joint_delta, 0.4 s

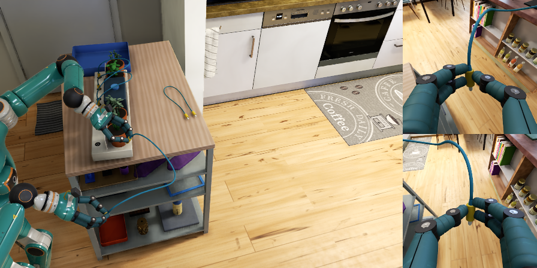R joints 88 70 -35 122 57 -81 143, 585 -167 313, 80 20 -56, 25 -97 2, 5, tips 0 -11 144, 12 11 146, -12 12 147. L joints 105 80 -59 123 -118 68 -28, 582 166 314, 80 -21 -56, -25 -97 -1, 5, tips 0 11 144, 12 -11 146, -12 -11 146. Torso joints 431. Base. Camera 916 -785 1293, -4 71 -70, 100 8 2

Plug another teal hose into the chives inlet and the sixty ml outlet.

R499501501501500501500495t500530481i500476488m500473486 L501498500500499501501495t500472483i500522489m500525487 B400557564
